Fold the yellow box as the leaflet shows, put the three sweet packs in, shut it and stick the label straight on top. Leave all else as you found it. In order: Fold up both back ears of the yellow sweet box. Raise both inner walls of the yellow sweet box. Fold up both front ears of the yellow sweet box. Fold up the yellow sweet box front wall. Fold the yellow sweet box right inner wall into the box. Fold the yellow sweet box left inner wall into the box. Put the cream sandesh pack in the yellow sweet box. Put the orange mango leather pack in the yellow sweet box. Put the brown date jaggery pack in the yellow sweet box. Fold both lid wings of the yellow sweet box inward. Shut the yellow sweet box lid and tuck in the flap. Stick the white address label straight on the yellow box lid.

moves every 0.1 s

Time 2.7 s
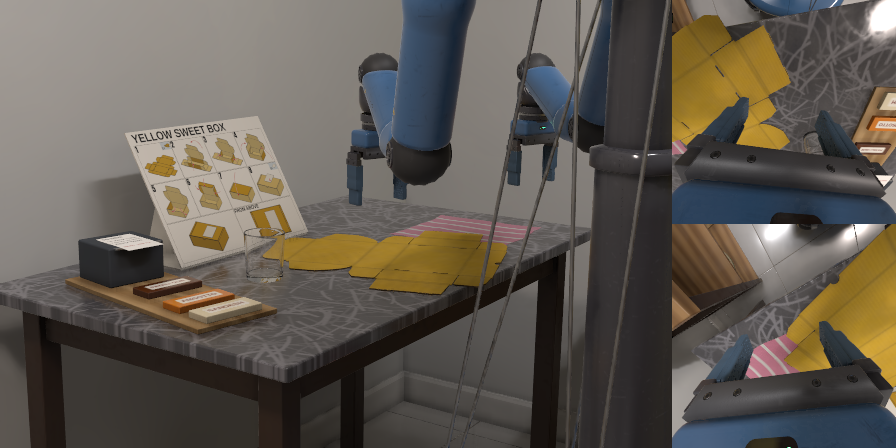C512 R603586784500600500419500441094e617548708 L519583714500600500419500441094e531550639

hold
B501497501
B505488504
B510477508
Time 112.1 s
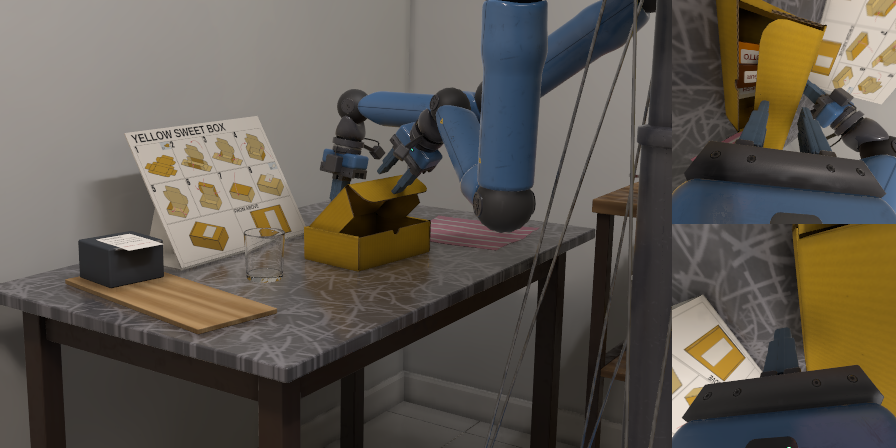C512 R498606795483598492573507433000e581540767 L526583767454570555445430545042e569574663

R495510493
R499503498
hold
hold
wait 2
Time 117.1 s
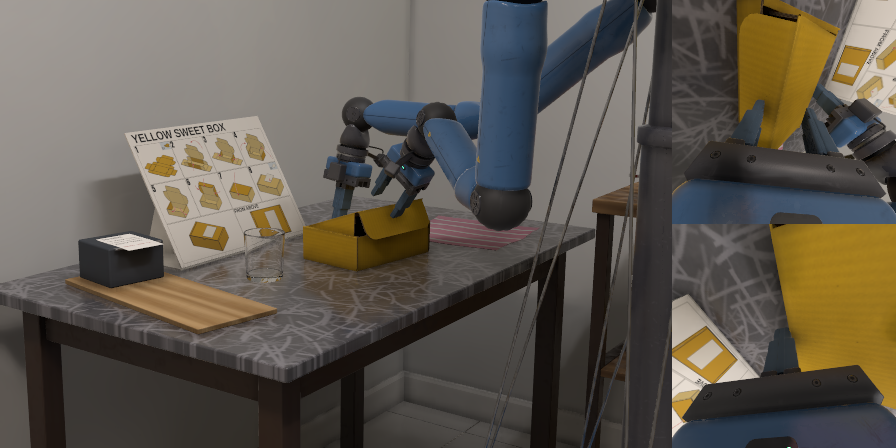C512 R500609791481598494573510432000e585545764 L525595768462579548440439552054e568574667

L495489505
hold
hold
hold
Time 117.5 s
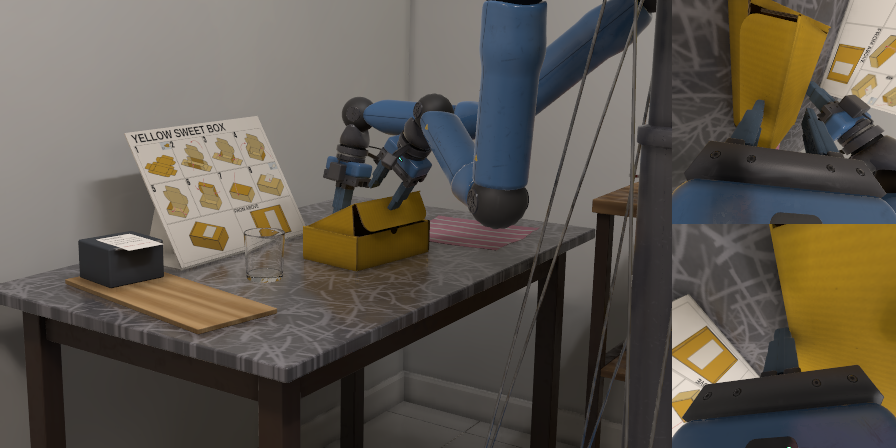C512 R500609791481598494573510432000e585545764 L523591769462579548440439552054e567574669

L498500503
L497500505501499500500
L496499506
L495499506
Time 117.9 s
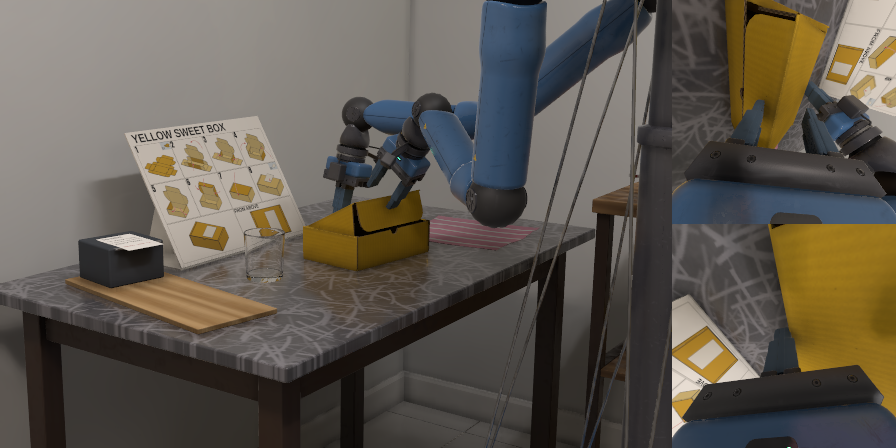C512 R500609792481598494573510432000e585545764 L523591770462579548439439551054e567573670

L495501505
L496502504
L497502503
hold
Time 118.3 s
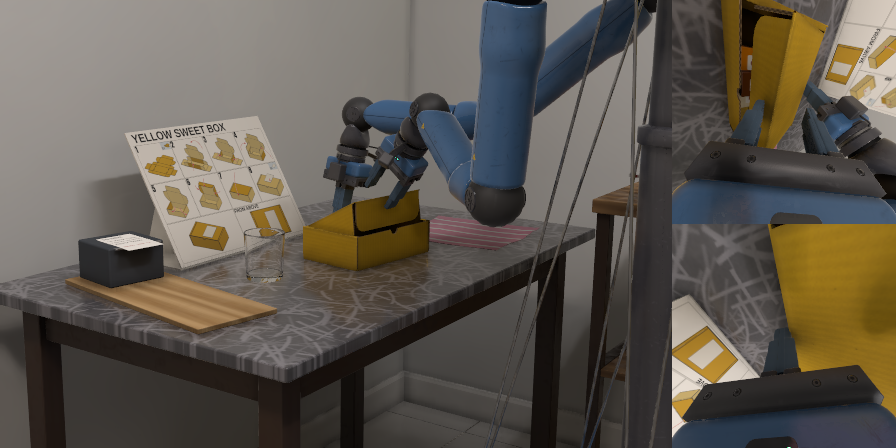C512 R500609792481598494572510432000e585545764 L522591771462579548439439551054e566573671

hold
hold
L499506501
L500510500500501501500
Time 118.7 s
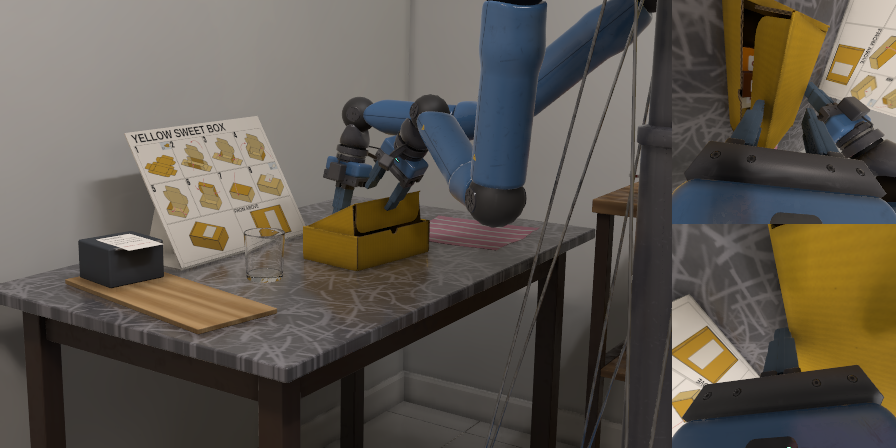C512 R500609792481598494572510432000e585545764 L522592771462579548439439551054e566573671

L501513499500501500500
L500514499500500499500
L500514499498500498500
L501514499496501496500
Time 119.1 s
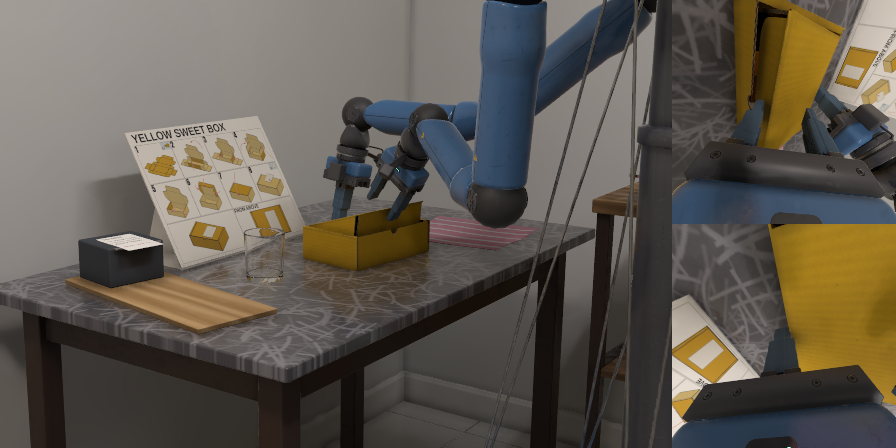C512 R500609792481598494572510432000e585545764 L523598770465582546437443553054e567574670

L507515494494501494500
L513515489493500493500
L512513490492501491500
L507509494490501489500
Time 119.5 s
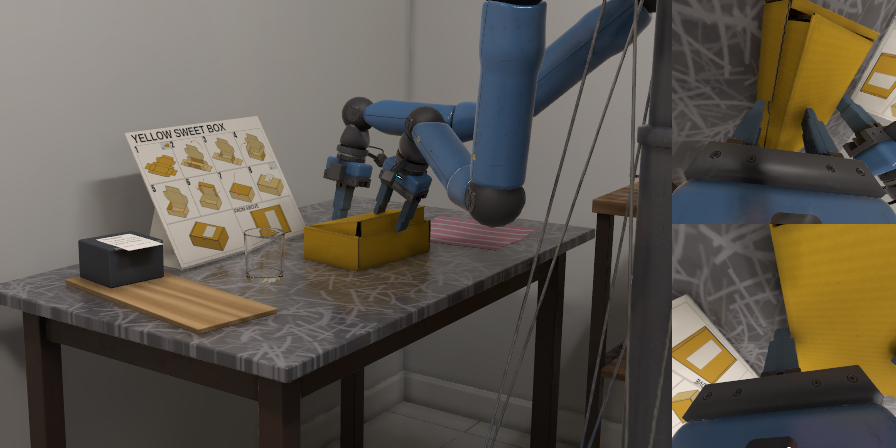C512 R501609791482598494573509432000e585545764 L527604766476590536432458560054e566573671

L503507497490501490500
L502508498492501492500
L501510499495500494500
L501511499497500497500
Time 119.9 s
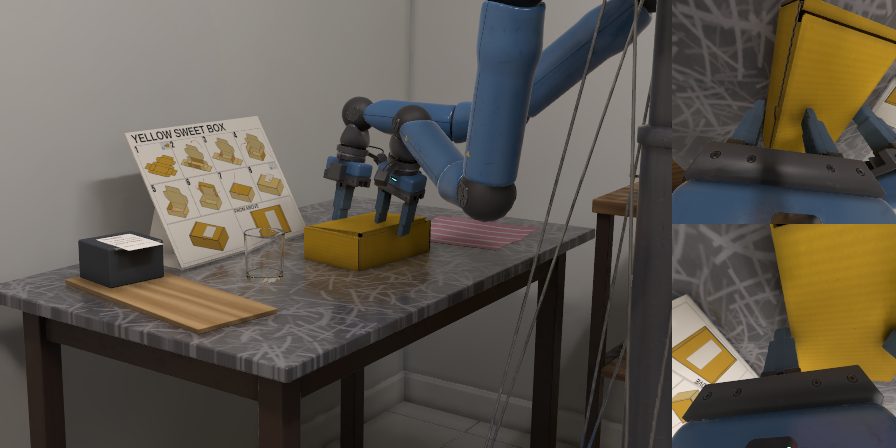C512 R501609791482598494573509432000e585545764 L528608765486595527428472564054e563572677

L500508500
L500505500
L500503500500500499500
hold
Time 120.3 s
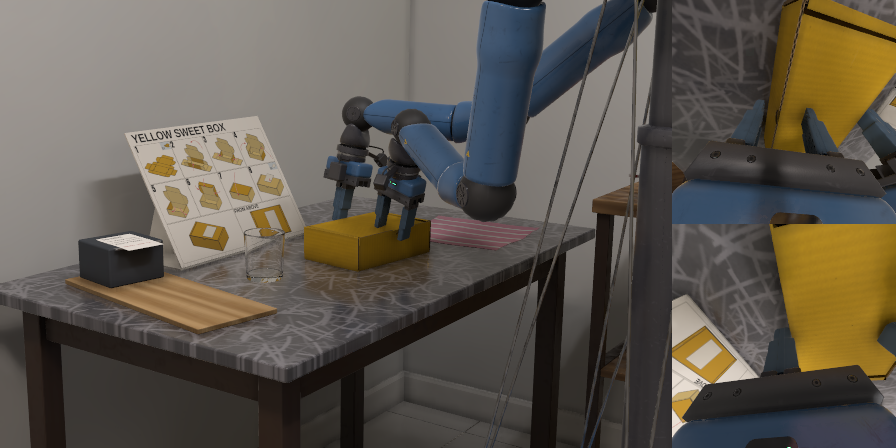C512 R501609791482598494573509432000e585545764 L528609765486596526428472564054e563572677

hold
hold
R500498500 L500490500
R500496501 L498479499501499499472
R500494501 L488472493504493495500
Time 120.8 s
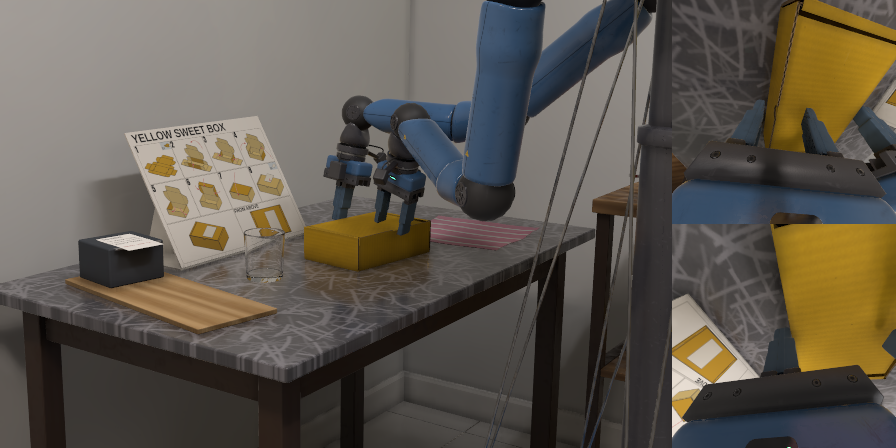C512 R501608791482598494573509432000e585545764 L528605765487596527428473564054e563572678

R499492501 L478472486508487491500
R499491500 L467480478513481486500
R499491500 L458488473516476483500
R499491500 L454491471518474481500
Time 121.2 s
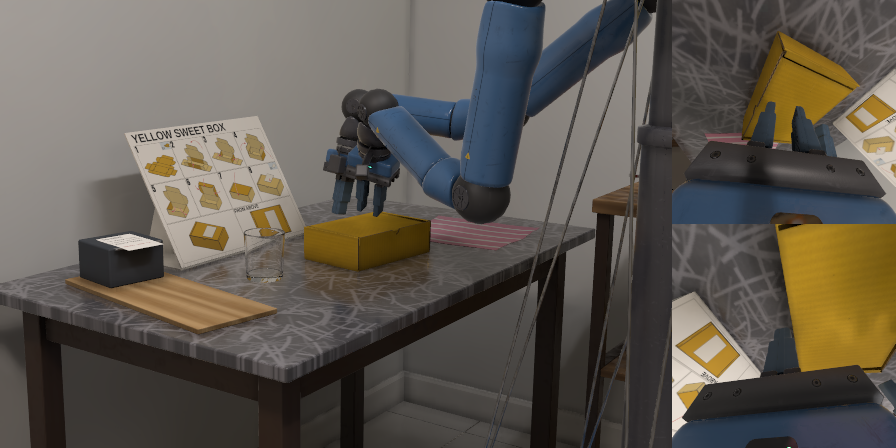C512 R500605792482598494573509432000e585545764 L514596756497591541409480536026e561573673

R499491501 L455492471518474481500
R499491501 L455492471517474482500
R499491501 L455493471517474482500
R499491501501500499500 L454494471518474481500
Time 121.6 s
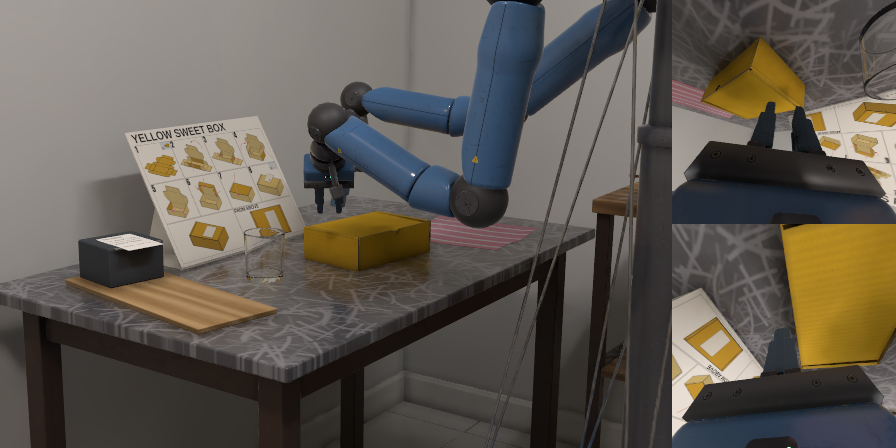C512 R500601792482598494573509432000e584544764 L496593745501579562400501500026e559573668

R500491501 L452495471517474481500
R499491501501500498500 L451495470517474481500
R499492502502500498500 L451495470517474481500
R499492502502500498500 L452496471517474481500
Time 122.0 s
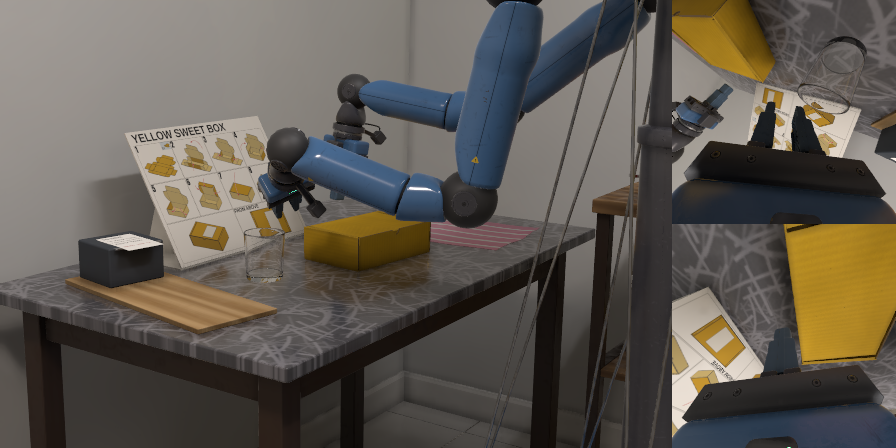C512 R499597793484599496573509432000e582543764 L472590730492558581416539463026e553572665

R500492501502500498500 L452497471517474481500
R502491500502500498500 L453501472517474481500
R504492499502500498500 L455505472517473481500
R504493499501500498500 L457510473517473481500
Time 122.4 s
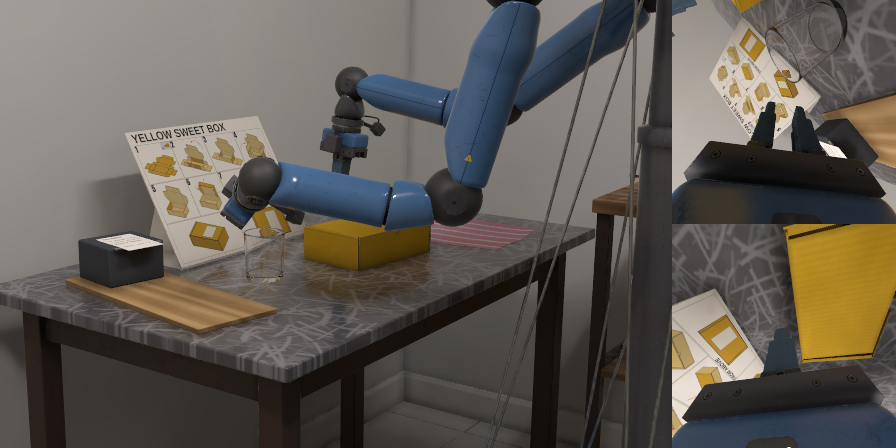C512 R500593793487599499573509432000e581542764 L451591718472540587451572451026e547571663

R505493499501500498500 L458513474517474482500
R505493499502500498500 L458515475517474482500
R506493498502500498500 L459516476517474482500
R505493498501500498500 L459515477516474482500
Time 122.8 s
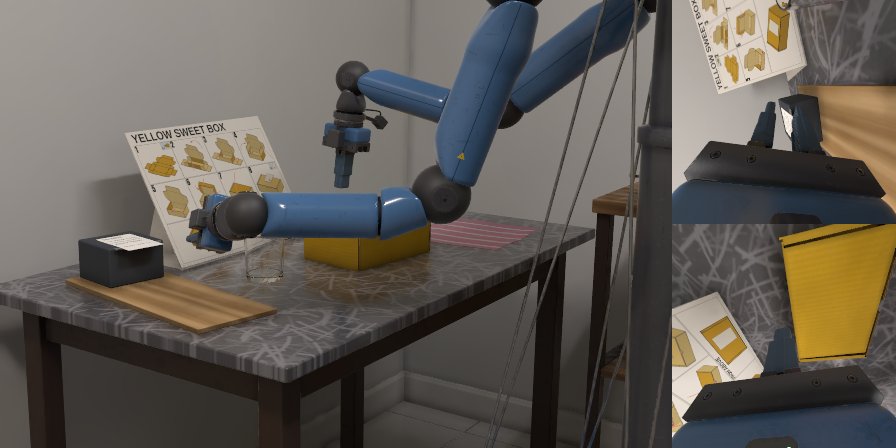C512 R502590792490599501573508433000e582543763 L432597706448529581493592462026e542570661

R505493498501500498500 L461514480515476483500
R504494499 L470511490510483488500
R503497500501500499500 L480508498505491493500
L491504502502496497500
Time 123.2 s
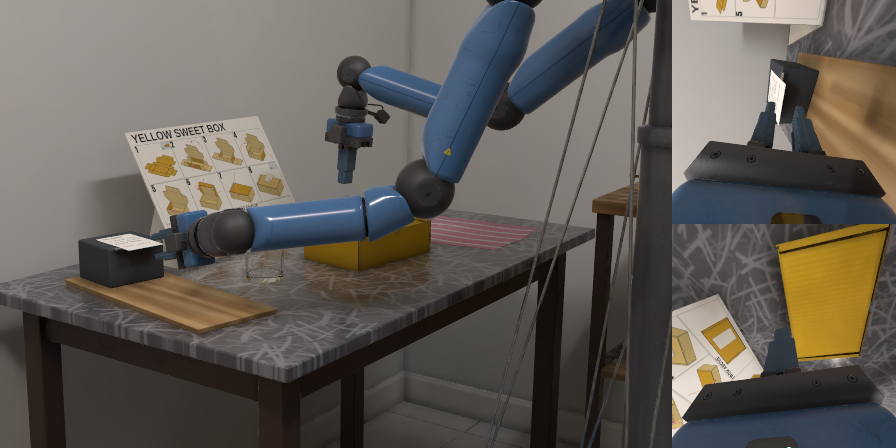C512 R504588792492600502573508433000e582543762 L419602700434528570518596479026e535567661

hold
R500499499
hold
L500500500
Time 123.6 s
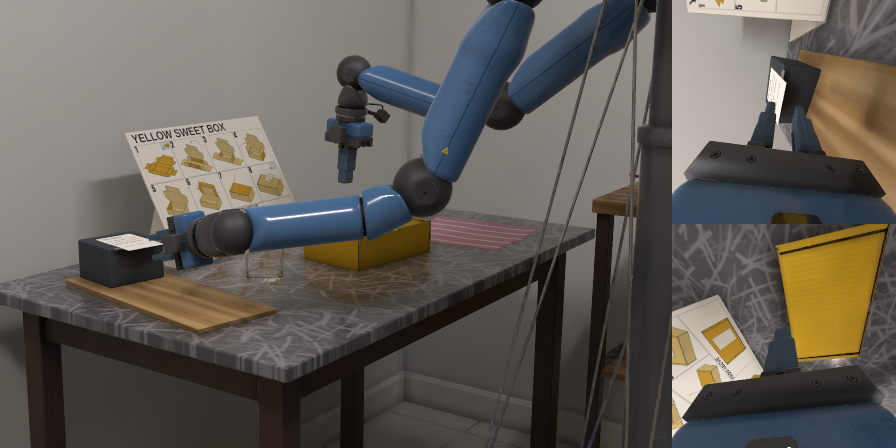C512 R504588792492600503574508433000e582543762 L418602700433528569520596480026e535567661

hold
L494501505
L484503513500500501500
L479503517
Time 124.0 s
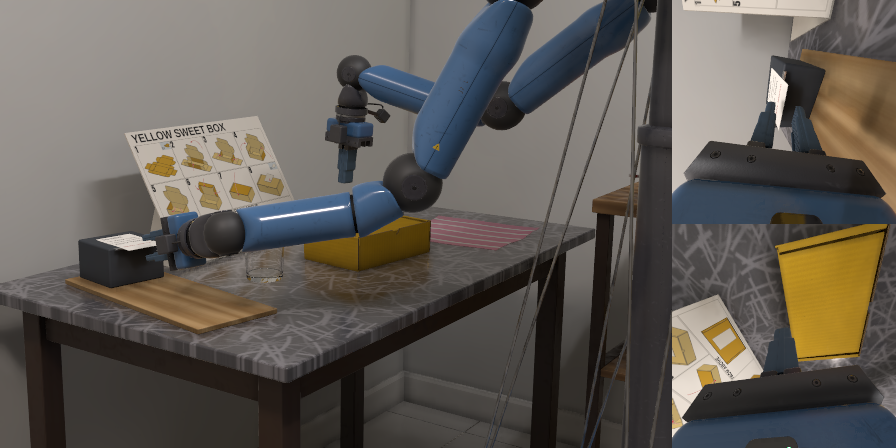C512 R504588792492600503574508433000e582543762 L414603703433527569519596480026e531565662

L483501514
L490499509500499500474
L496497504
R501499500 L500496501500500500500
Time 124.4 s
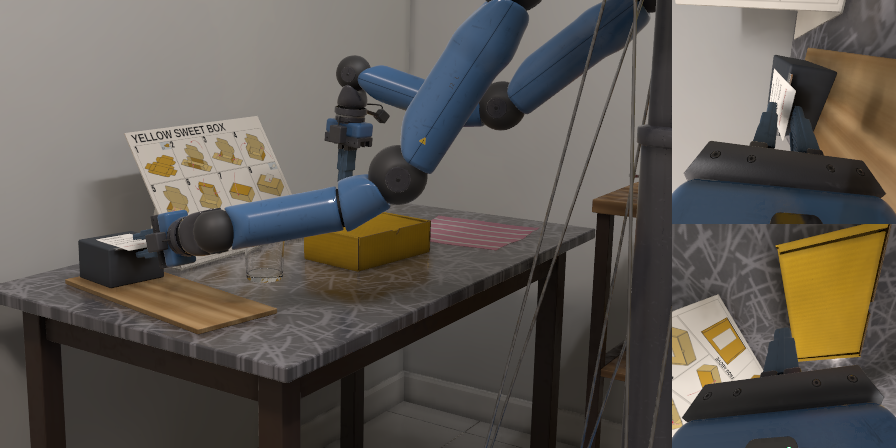C512 R504588792492600503574507433000e582543762 L409603708432527568519596481022e525562664

L501495500
hold
hold
hold
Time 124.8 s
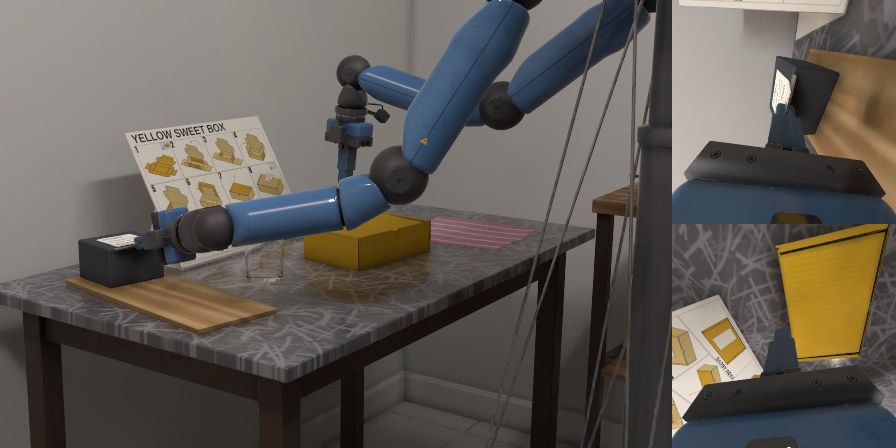C512 R504588792492600503574508433000e582543762 L409602708432527569519596481000e525563664

hold
L502489498499500499500
L505476496497500498500
L512463496496500497500
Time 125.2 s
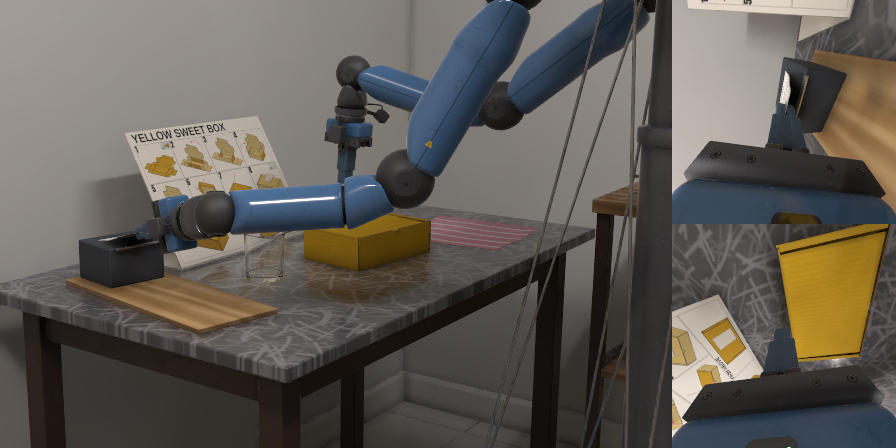C512 R504588792492600503574507433000e582543762 L411595707433530568521595478000e528564664

L521457498497500497500
L533461510498500498500
L543471524
L548478532
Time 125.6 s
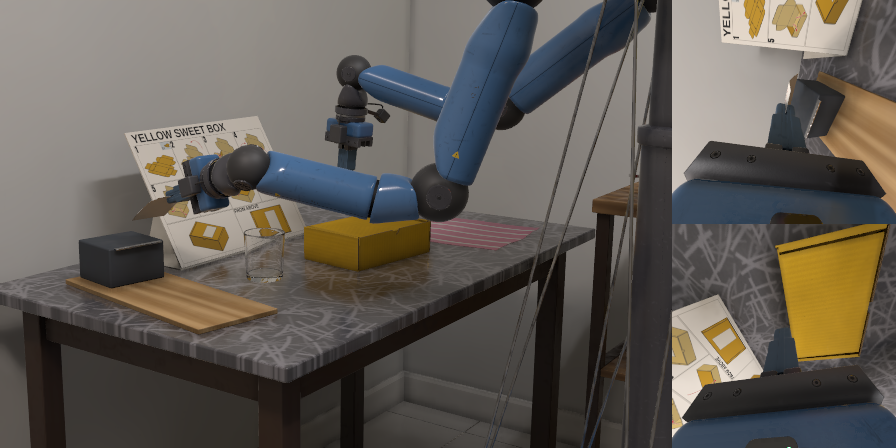C512 R504588792492600503574508433000e582543762 L424581711434534567524594475000e542570664

L550481535
L551486535500500499500
L551492535
L552500535
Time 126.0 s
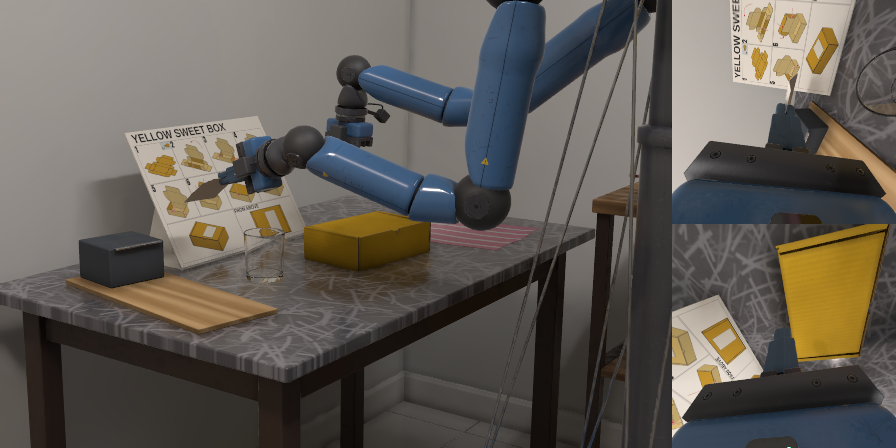C512 R504588792492600503574507433000e582543762 L446575726434535566525594475000e560573665

L553507534500500500500
L553510534499499499500
L553510534
L553509534
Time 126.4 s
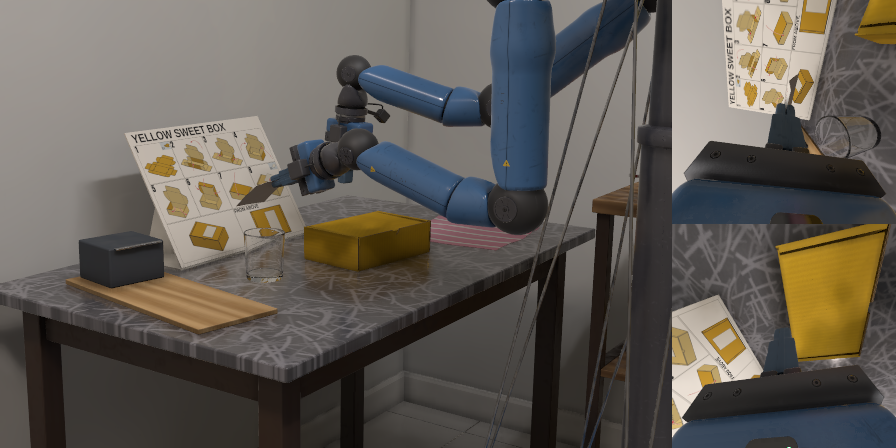C512 R504588792492600503574508433000e582543762 L473579743433536565526593474000e574574659

L552509534500500499500
L552508534499499499500
L553507535499499499500
L553506535
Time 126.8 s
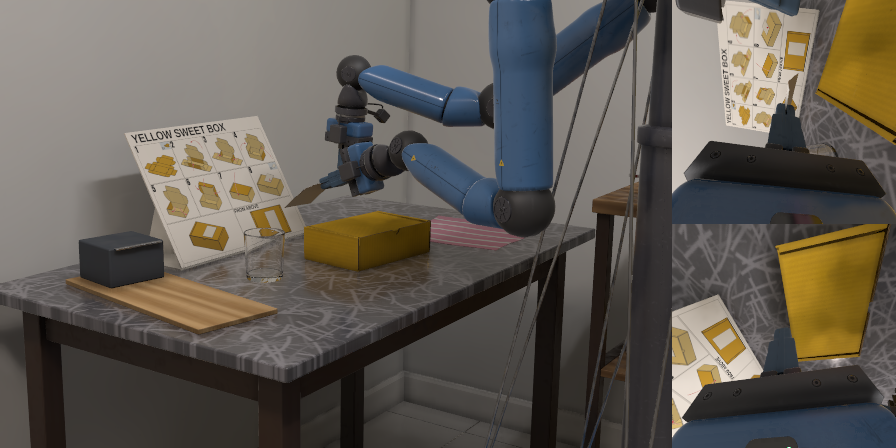C512 R504588792492600503574508433000e582543762 L496583758433538563527593473000e575573653

L553505534499500499500
L553505534499500498500
L550504533
L539503525499499499500
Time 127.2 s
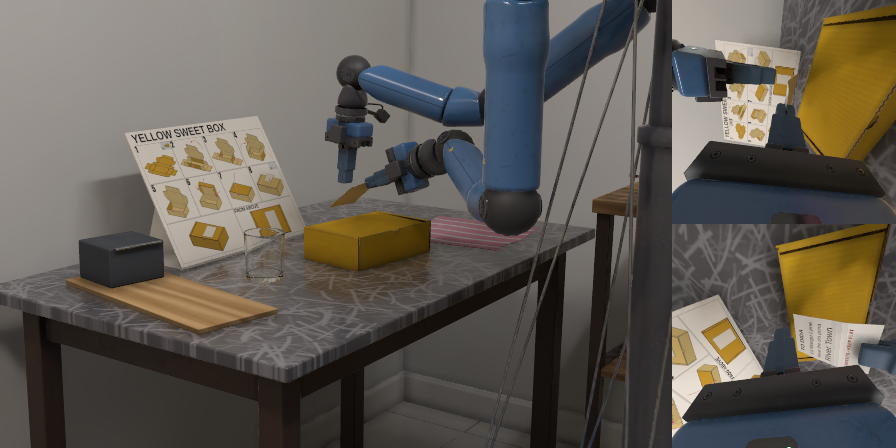C512 R504588792492600503574508433000e582543762 L517584771433539563528592473000e570574657

L526502517
L513501509
hold
L500500500
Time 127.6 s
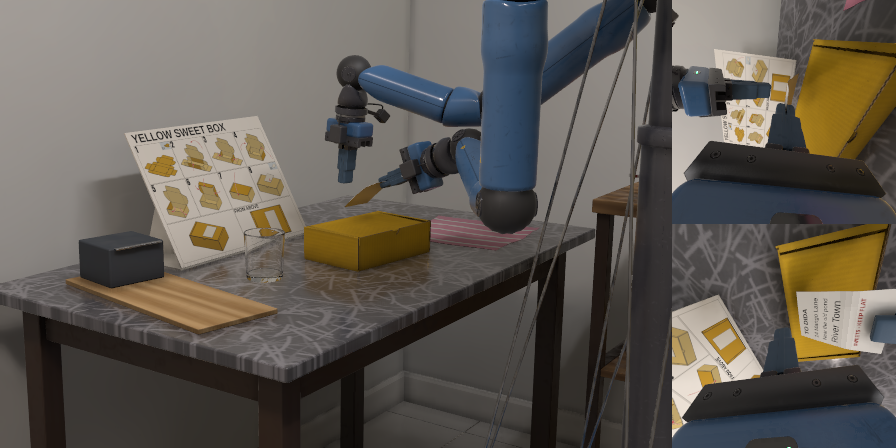C512 R504588792492600503574508433000e582543762 L524585776432540562529592472000e569574661

hold
R501501500 L500501500
R504507498 L500508500
R507516496499500500500 L501517500
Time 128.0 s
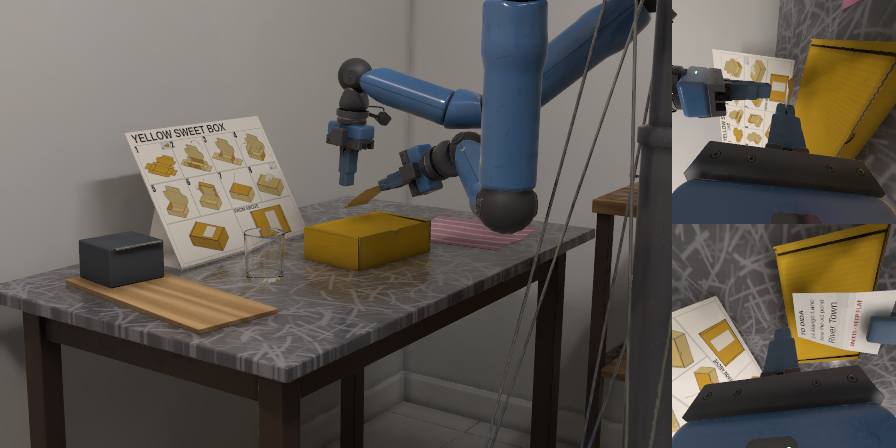C512 R504589791492600503574507433000e583544762 L524587776433540562529592472000e569574660

R511527492 L504529497
R515533489 L506536495
R512529490 L507532494
R507520494 L506521495
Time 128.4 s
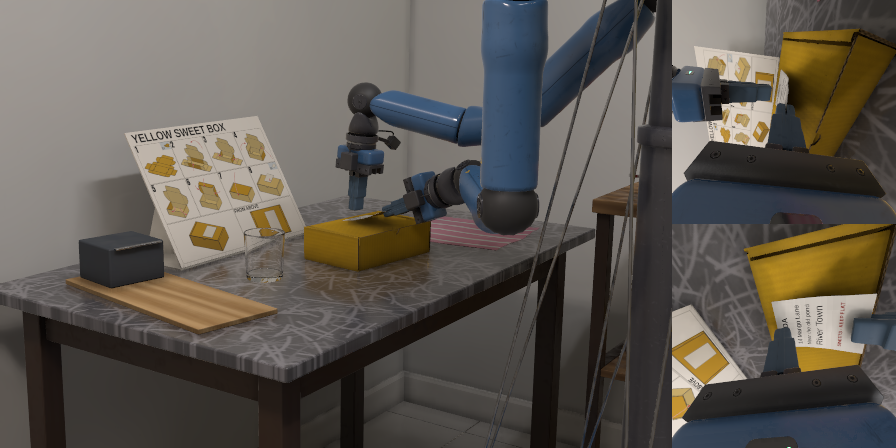C512 R510602788492600502574507433000e589551759 L526600774433540562529592472000e570574658

R503511497 L503510497
hold
L500500500
hold
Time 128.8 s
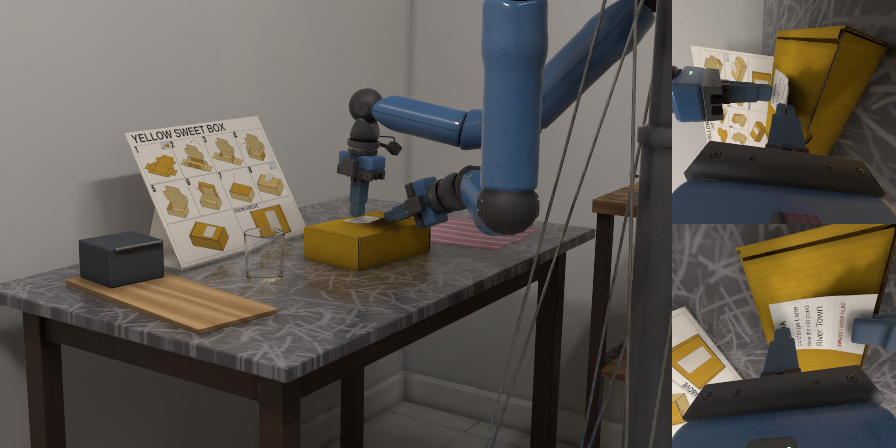C512 R510605787492600502574507433000e590552758 L527603773433540562529592472000e570574657

hold
hold
R500503500
R501507500
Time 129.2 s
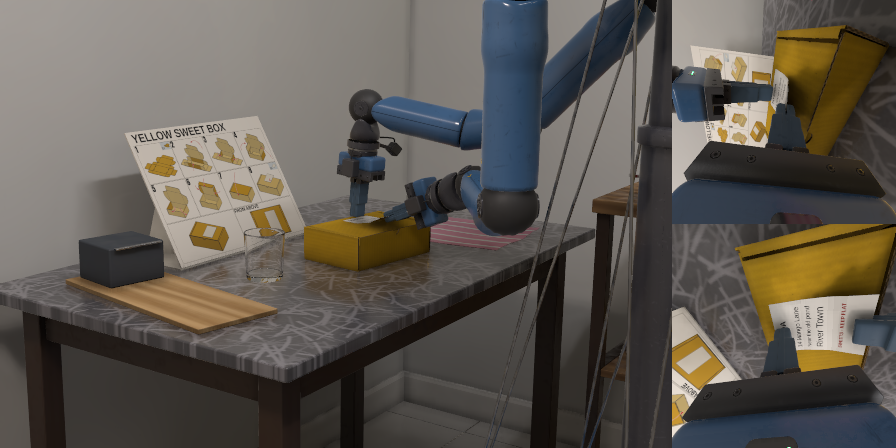C512 R510606787492600502574507433000e590552758 L527603773433540562529592472000e570574657

R501508499
R501506499 L500500500500500500510
L500499500500500500509
hold
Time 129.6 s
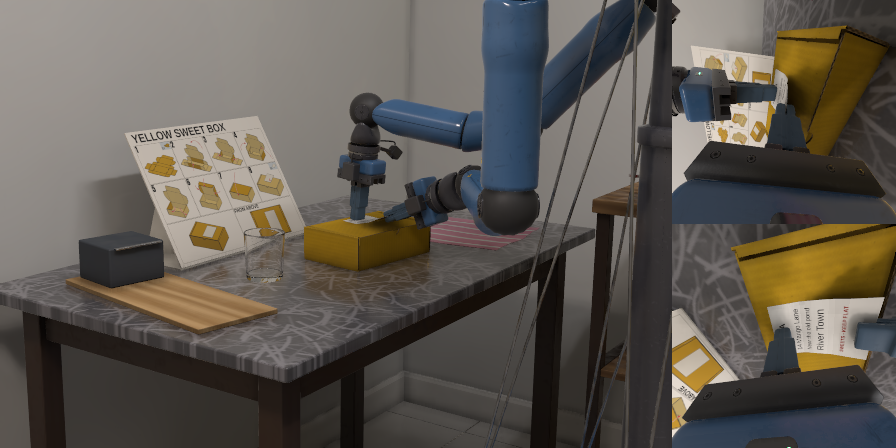C512 R511607787492600502574507433000e590552758 L527603774433540562529592472001e570574657

hold
L502499498
L509497492
L514495483500500499508
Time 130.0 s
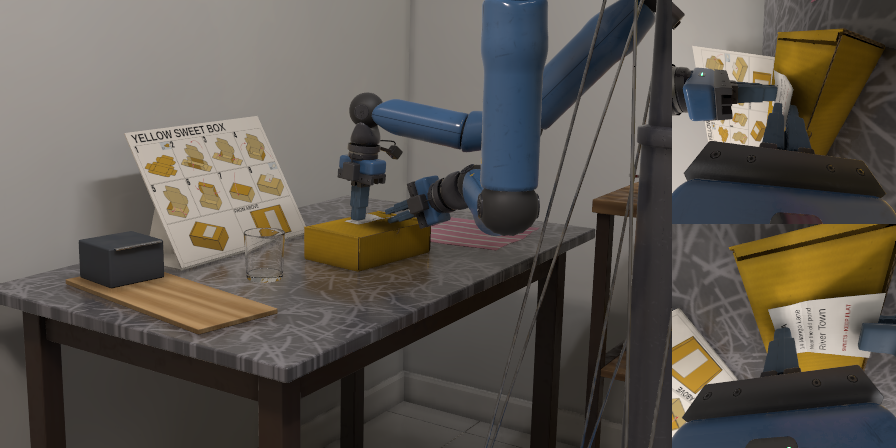C512 R511607786493600501574506433000e590552758 L529602772433540562529592473008e569574656

R499498502 L505494472498500498500
R501493500 L489494466496500496500
R511493489 L477496464
R522497479 L472497461
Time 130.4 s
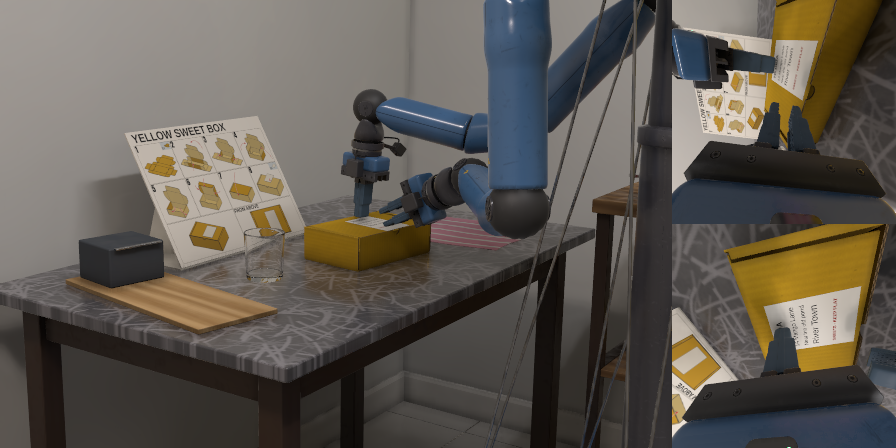C512 R514605783492600502574507433000e592554757 L523600757435545561533589469016e571572644

R519503483 L472495460
R509507492 L474493461
R503508497 L476491465
R502507499 L479490472
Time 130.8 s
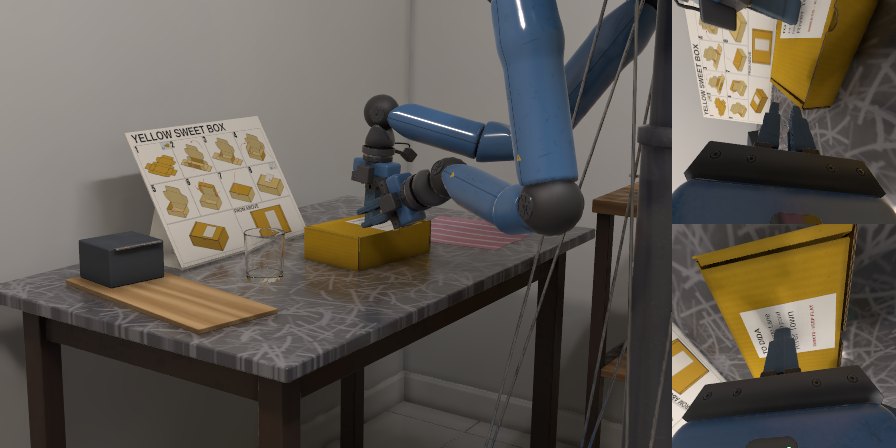C512 R518607780492600502574507433000e598559754 L512596740435545561533589469016e581568632

R500498501 L486490481
R501493499 L493491489
R511492489
R522497480 L500498499
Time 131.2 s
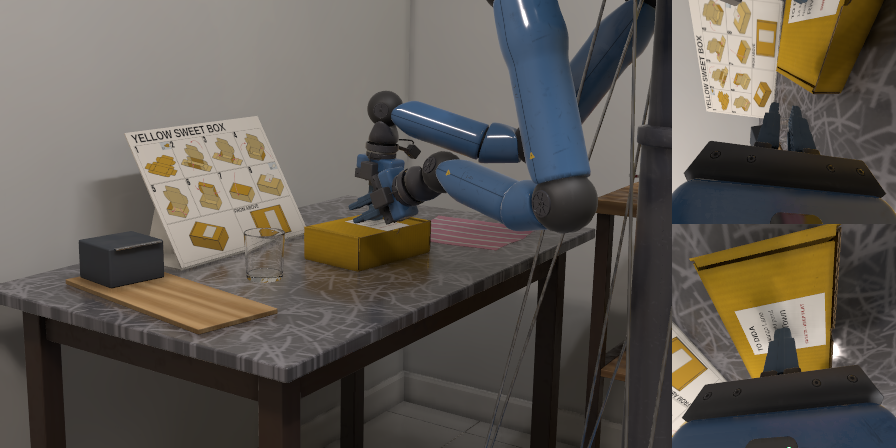C512 R521605777492600502574507433000e600560753 L509594736435545561533589469016e587567631

R519503484
R509507492
R503509497
R501508499 L499501500
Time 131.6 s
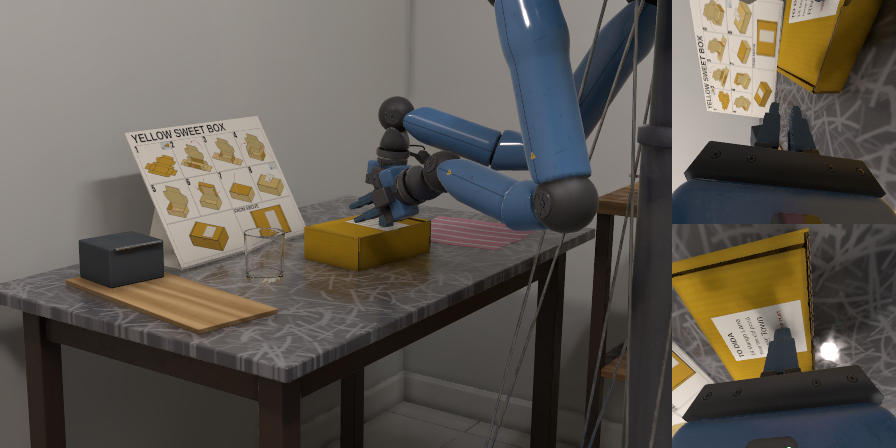C512 R525608773492600502574507433000e605563750 L509593736434545561533589469016e587567631

R500505500
hold
hold
hold
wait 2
